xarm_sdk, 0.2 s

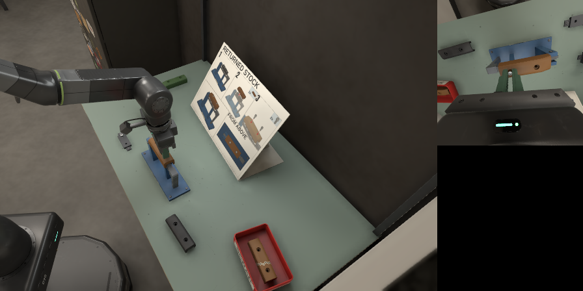R 533 216 157, 0 0 -100, -38 93 0, 8. Base. Camera 640 -331 865, 7 62 -78, 100 -8 2
arm.set_servo_cartesian([533.4, 216.4, 157.0, -179.9, -0.1, -157.9])
arm.set_gripper_position(65)
base.move(0.0, 0.0, 0.0)

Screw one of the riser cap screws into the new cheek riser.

arm.set_servo_cartesian([533.2, 216.6, 153.4, -179.8, -0.1, -169.9])
arm.set_gripper_position(0)
base.move(-0.2, 0.0, 0.0)
